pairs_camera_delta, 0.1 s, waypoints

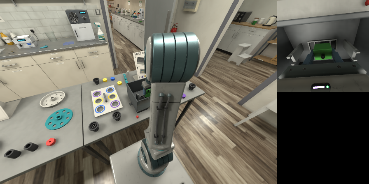R 77 2 720, -5 61 79, -91 30 -29, 55. Base. Camera 1431, 0 -71 -71

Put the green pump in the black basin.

position x=+1 y=+7 z=+6 rotation rx=-0.2 ry=-0.4 rz=-0.3 grip=-11 | base forward=+0 left=+0 turn_left=+0.0
